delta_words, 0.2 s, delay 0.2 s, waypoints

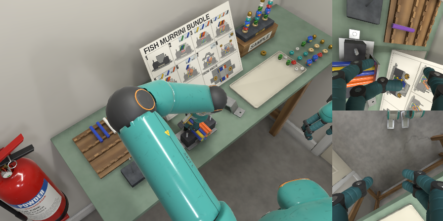R 470 768 449, 0 100 0, -99 0 -11, 50, tips 0 -34 146, 12 33 147, -12 33 147. L 58 821 545, -29 89 36, -65 -46 60, 63, tips 0 72 145, 12 -31 146, -12 15 123. Base. Camera 933, 0 82 57, 100 0 0

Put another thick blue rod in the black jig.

R away 1 open 1t500500500i500500500m500500500 L left 95 down 9 away 18 tipnear 8 tipright 6 open 1t500501500i500500501m500500500 B500500500
